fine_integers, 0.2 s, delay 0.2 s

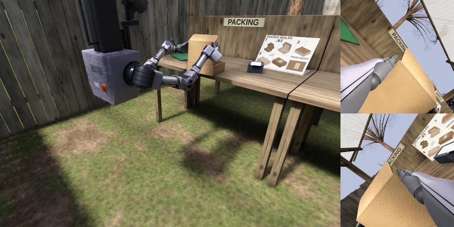R 811 -71 1064, 24 97 0, 97 -24 0, 30, tips 56 104 74, 30 144 95, 5 154 102, -20 145 98, -44 122 85. L 812 68 1065, 23 -97 0, -97 -23 0, 28, tips 56 -104 74, 30 -143 97, 5 -151 105, -20 -145 98, -44 -121 86. Base. Camera -504 -933 1332, 62 62 -48, 69 -72 -3
81110,-7090,106401,-13835,-10844,-13842,2965,5580,10400,7418,3041,14374,9480,500,15357,10222,-2007,14453,9822,-4430,12209,8452,81160,6834,106456,13825,-10950,13820,2812,5614,-10375,7426,3027,-14305,9737,500,-15068,10516,-2012,-14496,9775,-4413,-12138,8562,0,0,0

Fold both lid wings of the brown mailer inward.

80636,-7980,106419,-13467,-11104,-13560,2905,5541,10406,7435,2957,14189,9903,500,15365,10112,-2020,14665,9488,-4430,12209,8552,80655,7543,106420,13474,-11137,13506,2883,5559,-10384,7447,3025,-14292,9654,500,-15325,10160,-2004,-14625,9562,-4398,-12175,8630,11,0,3
